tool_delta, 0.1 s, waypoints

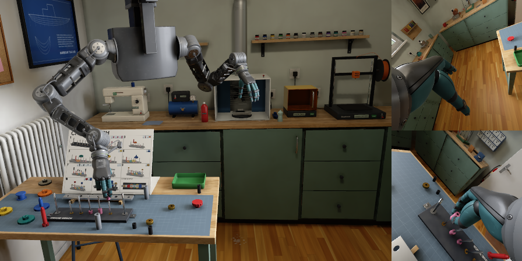R -367 559 1109, 0 100 0, 26 0 -97, 5, tips 15 37 123, 23 57 125, 6 57 124, -10 43 56. L 251 307 1639, 0 100 0, -42 0 91, 96, tips 15 12 123, 21 -106 124, 4 -106 125, -13 -107 122. Base. Camera 660, -1 28 96, 100 5 0

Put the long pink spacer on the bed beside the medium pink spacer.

R500500500500500500495t499511496i500493498m500494497r500500500 B500500500
